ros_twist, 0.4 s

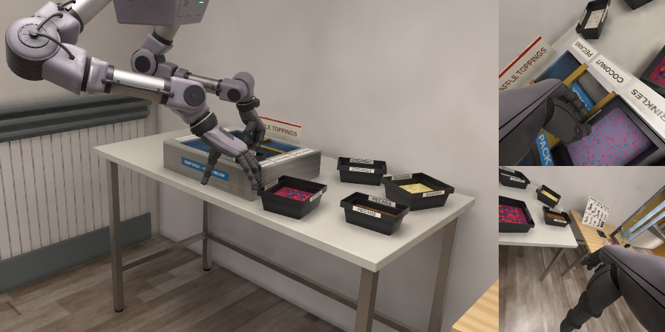R 270 -281 1014, 0 0 -100, 97 25 0, 96, tips 15 -12 123, 26 105 124, 5 106 125, -16 106 122, -40 102 103. L 183 292 925, -19 -32 -93, -54 -76 37, 14, tips 15 -32 124, 22 -62 125, 5 -59 125, -12 -59 121, -30 -58 109. Base. Camera 560 -1374 1427, -21 93 -31, 97 23 4

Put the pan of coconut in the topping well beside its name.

right_twist: {linear: {x: 0.000, y: 0.000, z: 0.000}, angular: {x: 0.00, y: 0.00, z: 0.00}}
right_gripper: {position: 0.096}
right_thumb: {thumb_x: 0.000, thumb_y: 0.000, thumb_z: 0.000}
right_index: {index_x: 0.000, index_y: 0.000, index_z: 0.000}
right_middle: {middle_x: 0.000, middle_y: 0.000, middle_z: 0.000}
right_ring: {ring_x: 0.000, ring_y: 0.000, ring_z: 0.000}
right_little: {little_x: 0.000, little_y: 0.000, little_z: 0.000}
left_twist: {linear: {x: 0.001, y: 0.000, z: 0.079}, angular: {x: 0.00, y: 0.00, z: 0.00}}
left_gripper: {position: 0.020}
left_thumb: {thumb_x: 0.000, thumb_y: 0.008, thumb_z: 0.000}
left_index: {index_x: 0.001, index_y: -0.010, index_z: -0.002}
left_middle: {middle_x: 0.000, middle_y: -0.011, middle_z: -0.002}
left_ring: {ring_x: -0.002, ring_y: -0.013, ring_z: 0.000}
left_little: {little_x: -0.002, little_y: -0.009, little_z: 0.000}
cmd_vel: {linear: {x: 0.000, y: 0.000}, angular: {z: 0.000}}
